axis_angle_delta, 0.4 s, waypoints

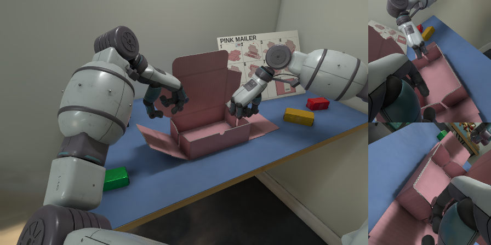R 826 -64 41, 22 -4 -97, -12 99 -6, 0, tips 24 25 133, 28 40 103, 9 44 100. L 773 233 143, 1 -1 -100, -19 98 -1, 13, tips 24 -35 133, 26 -81 135, 9 -55 93. Base. Camera 127 387 541, 80 -26 -54, -31 -95 0

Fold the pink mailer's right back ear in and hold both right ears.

right position: 0.2 -0.1 -1.3; rotation: -0.91 0.38 -0.16 1.1; thumb: 0.0 0.0 0.0; index: 0.2 0.1 0.2; middle: -0.3 -0.2 0.5
left position: 0.2 0.0 -0.3; rotation: 0.00 0.87 0.49 0.4; gripper: 1.2; thumb: 0.0 -0.1 0.0; index: 0.0 0.0 0.0; middle: 0.0 0.0 0.0
base: 0.0 0.0 0.0
